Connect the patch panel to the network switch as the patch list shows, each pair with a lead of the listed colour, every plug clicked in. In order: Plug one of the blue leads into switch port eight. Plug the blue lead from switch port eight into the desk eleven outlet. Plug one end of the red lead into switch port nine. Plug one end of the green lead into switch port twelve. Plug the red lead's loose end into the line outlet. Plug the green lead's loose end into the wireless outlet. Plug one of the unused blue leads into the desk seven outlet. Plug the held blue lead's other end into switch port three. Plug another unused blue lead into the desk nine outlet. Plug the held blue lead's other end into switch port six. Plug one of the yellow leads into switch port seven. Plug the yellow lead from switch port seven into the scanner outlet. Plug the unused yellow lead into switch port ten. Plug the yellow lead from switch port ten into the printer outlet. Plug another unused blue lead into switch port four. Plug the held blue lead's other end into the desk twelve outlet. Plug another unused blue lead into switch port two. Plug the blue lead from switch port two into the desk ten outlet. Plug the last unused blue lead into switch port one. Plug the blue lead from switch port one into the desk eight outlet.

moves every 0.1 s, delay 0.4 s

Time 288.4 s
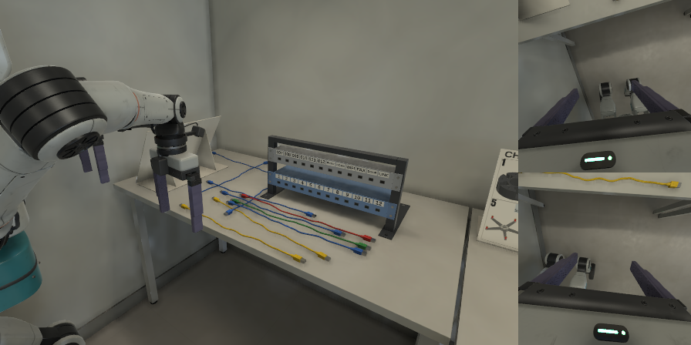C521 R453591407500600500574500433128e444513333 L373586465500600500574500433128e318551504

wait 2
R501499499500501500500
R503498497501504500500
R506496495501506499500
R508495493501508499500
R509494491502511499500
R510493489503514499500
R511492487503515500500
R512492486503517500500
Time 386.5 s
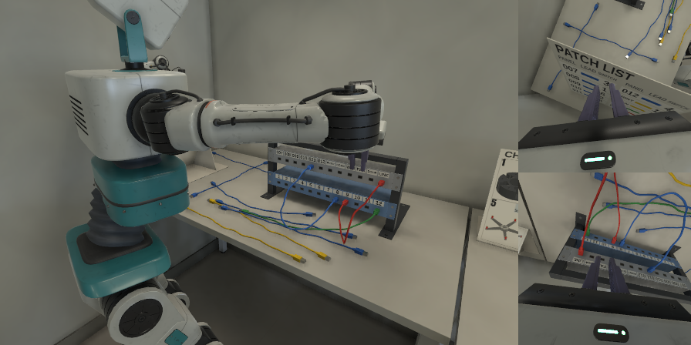C521 R574577460522586546409500542020e535520359 L417567590534594496488500401024e343526542

R436508523500470501500
R437508522500470501500
R439515520500471501500e506506528
R441523517500472501500e505508532 Le500499500
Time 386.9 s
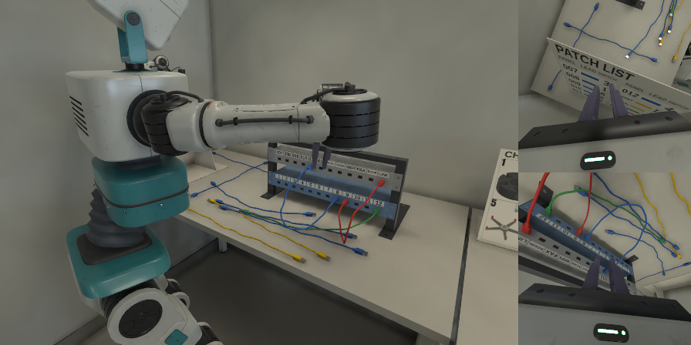C521 R547579470502587550400501503020e536521361 L417567590534594496489500401024e343526542

R448535512500473501500
R457544508500475500500
R465549505501479500500
R471551502500482501500
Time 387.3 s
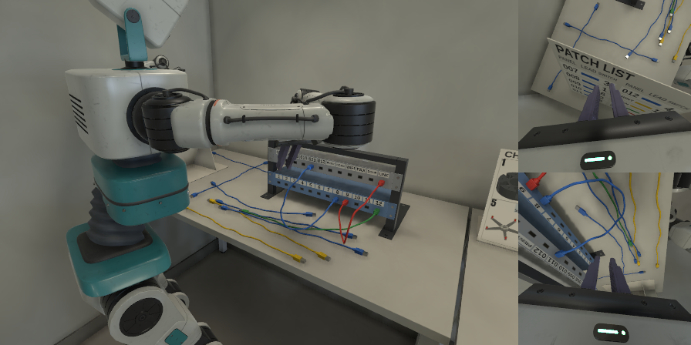C521 R519585480480587545409500459023e539523372 L417566590534594496488500401024e343525542

R478542501500487501500
R485529500500492500500
R492515500
R498505501
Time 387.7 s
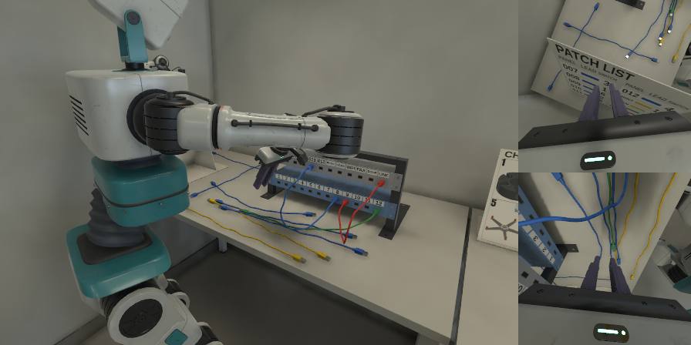C521 R501605483465587535429500429023e539532385 L417567590534594496489500401024e343526542

hold
hold
hold
R496505501500496500495
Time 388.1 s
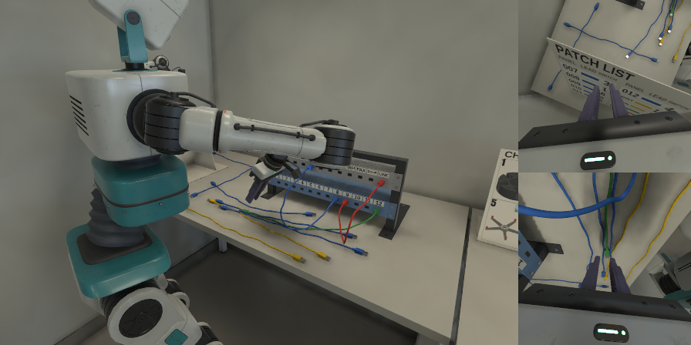C521 R495616483461587531437500422023e538540391 L417567590534594496488500401024e343526542

R491511503500492500500
R489515505500490500500
R489517505501489500500
R492517503500493500500e496507512
R497514502
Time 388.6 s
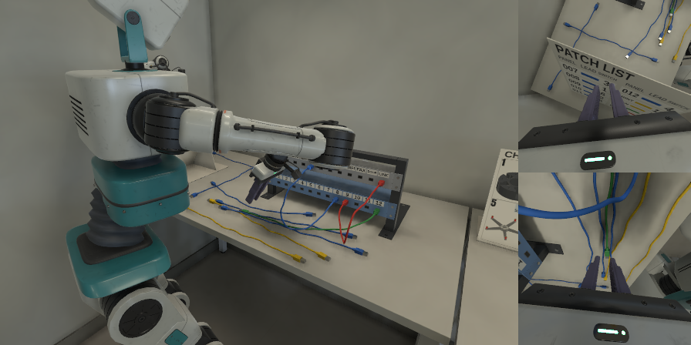C521 R495617484460587530439500421023e538541392 L417567590534594496488500401024e343526542

R500508501
R500503500
hold
hold
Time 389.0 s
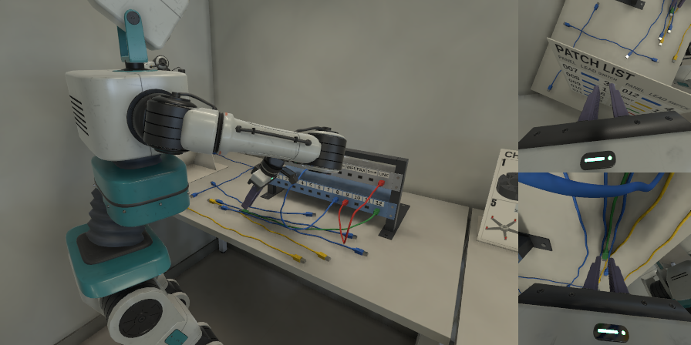C521 R490624485456586524451500413018e536545399 L417567590534594496489500401024e343526542

R500501500
R500503500
R500505500
R500505500
R500504500
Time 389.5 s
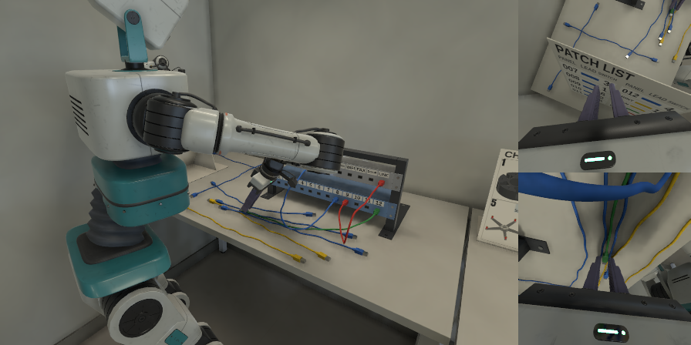C521 R490626486456587524451500413018e535546399 L417567590534594496488500401024e343526542

hold
hold
hold
hold
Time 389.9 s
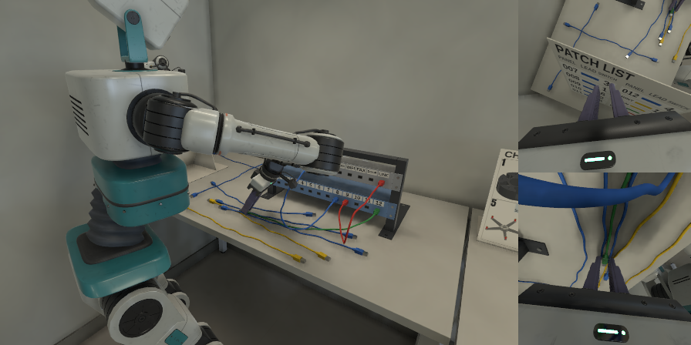C521 R490628486456587524451500413018e535547399 L417567590534594496489500401024e343526542

R500500500500500500482
hold
hold
hold
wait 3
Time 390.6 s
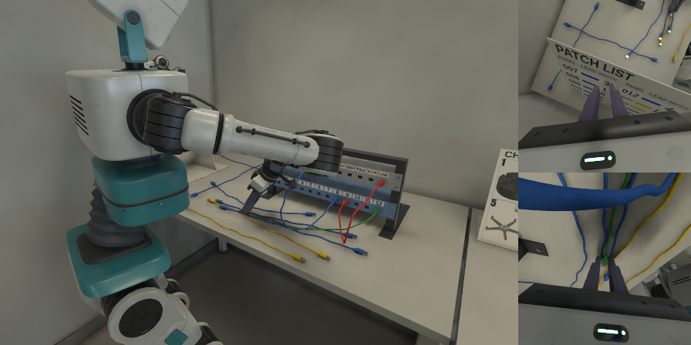C521 R490628486456587524451500413014e535547399 L417567590534594496489500401024e343526542

hold
R500486500
R501470497500501500500
R508459486500508500500
R517455473500516500500
R524456463500522500500
R528460458500526501500
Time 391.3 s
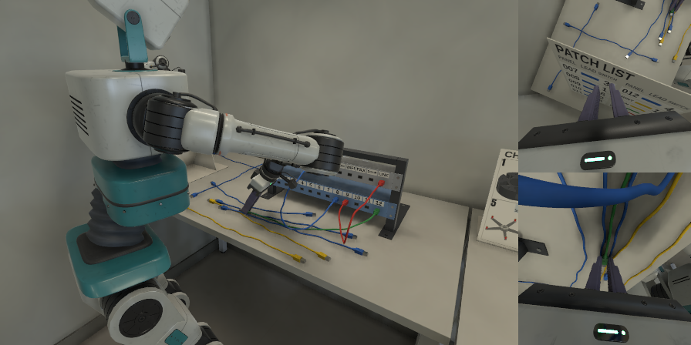C521 R490626486456587524451500413013e535546399 L417567590534594496489500401024e343526542

R533462458500529501500e491477432
R537463460499531501500e485479435
R541463463499532501500e479484441
R546464466499532500500e477489449
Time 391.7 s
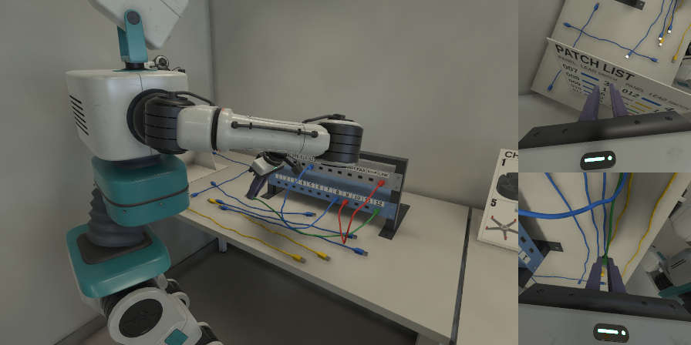C521 R497607475464587534433501426013e539535380 L417567590534594496488500401024e343526542

R549465468499533500500e477491459
R552469474499533500500
R557481490500531500500
R561494508500528500500
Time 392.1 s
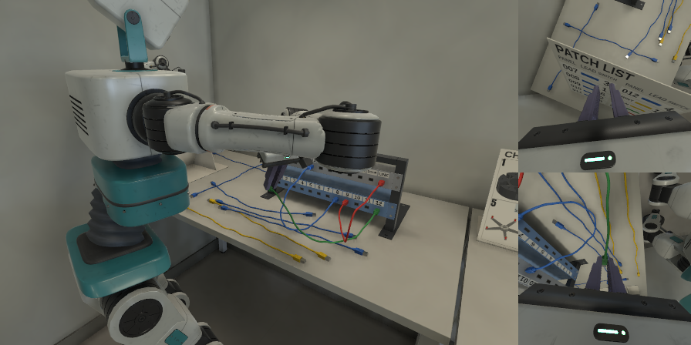C521 R513590457482586547407500465013e532526351 L417567590534594496488500401024e343526542

R562505522499528500500
R560512529499528499500
R555517532500525499500e520497544
R548521532501520499500
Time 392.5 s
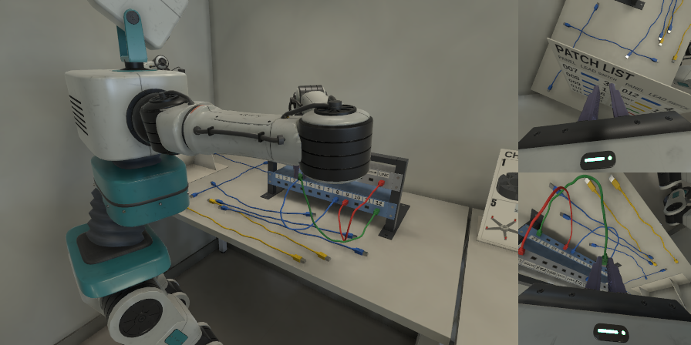C521 R535577447506586550401500513013e525523339 L417566590534594496488500401024e343526542

R535517528501512498500
R522512522500505498500
R511506512
R504503504
